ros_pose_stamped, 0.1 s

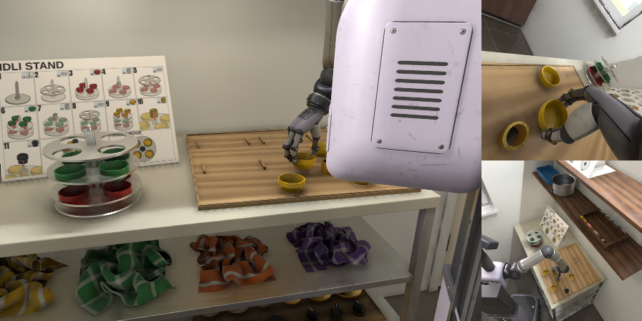R 215 -436 54, 0 0 -100, 65 76 0, 52, tips 13 7 105, 20 71 106, 5 71 105, -8 34 53. Base. Camera 91 471 384, 28 -89 -35, -95 -30 0
pose: {position: {x: 0.2153, y: -0.4362, z: 0.0540}, orientation: {x: 0.345, y: 0.939, z: -0.001, w: 0.000}}
gripper: {position: 0.0516}
thumb: {thumb_x: 0.0131, thumb_y: 0.0072, thumb_z: 0.1049}
index: {index_x: 0.0202, index_y: 0.0713, index_z: 0.1057}
middle: {middle_x: 0.0054, middle_y: 0.0715, middle_z: 0.1051}
ring: {ring_x: -0.0085, ring_y: 0.0335, ring_z: 0.0527}
base: {forward: 0.0000, left: 0.0000, turn_left: 0.000}

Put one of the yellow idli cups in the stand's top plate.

pose: {position: {x: 0.2149, y: -0.4358, z: 0.0825}, orientation: {x: 0.345, y: 0.939, z: 0.000, w: 0.000}}
gripper: {position: 0.0369}
thumb: {thumb_x: 0.0131, thumb_y: 0.0226, thumb_z: 0.1034}
index: {index_x: 0.0192, index_y: 0.0628, index_z: 0.1046}
middle: {middle_x: 0.0054, middle_y: 0.0620, middle_z: 0.1036}
ring: {ring_x: -0.0085, ring_y: 0.0338, ring_z: 0.0513}
base: {forward: 0.0001, left: 0.0001, turn_left: 0.000}
